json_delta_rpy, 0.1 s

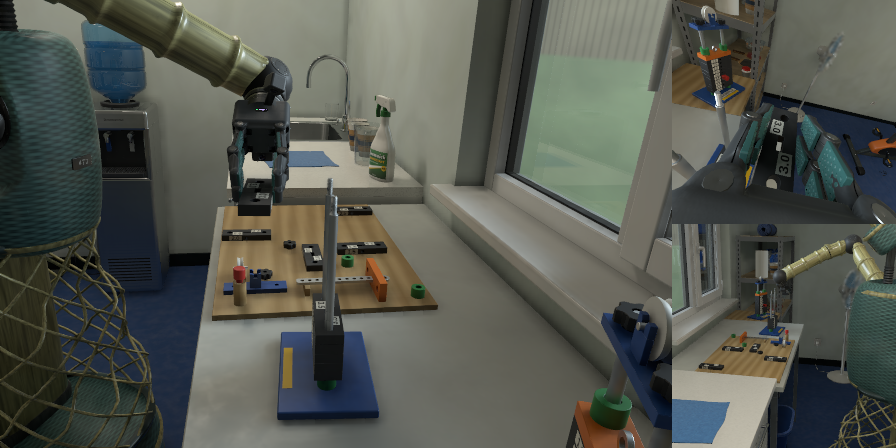R 805 -372 311, 29 -84 -45, -95 -32 0, 40. Base. Camera 1065 -972 494, -23 91 -35, 97 26 4

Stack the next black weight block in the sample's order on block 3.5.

{"arm": {"position": {"x": 6.8, "y": 2.3, "z": 6.4}, "grip": 0.25}}
